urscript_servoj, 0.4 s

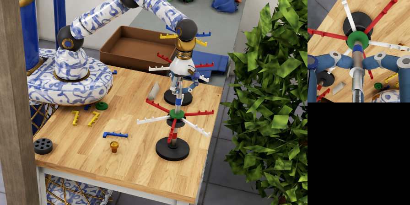R joints -13 46 -58 71 38 82 125, 576 -170 283, 0 0 -100, -97 -25 0, 17, tips 0 -18 132, 13 7 131, -15 7 132. Torso joints 587. Base. Camera 794 -1542 1132, -19 82 -55, 96 27 7
servoj([-0.2216, 0.7985, -1.0052, 1.2357, 0.6557, 1.4357, 2.1759])
rq_move(225)
set_thumb([0.000, -0.018, 0.132])
set_index([0.013, 0.007, 0.131])
set_middle([-0.015, 0.007, 0.132])
set_torso([0.587])
set_base([0.000, 0.000, 0.0000])

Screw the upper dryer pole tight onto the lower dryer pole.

servoj([-0.2693, 0.8675, -1.1516, 1.2344, 0.7721, 1.4896, 2.8518])
rq_move(251)
set_thumb([0.000, -0.010, 0.128])
set_index([0.006, 0.003, 0.126])
set_middle([-0.007, 0.000, 0.126])
set_torso([0.589])
set_base([0.000, 0.000, 0.0001])
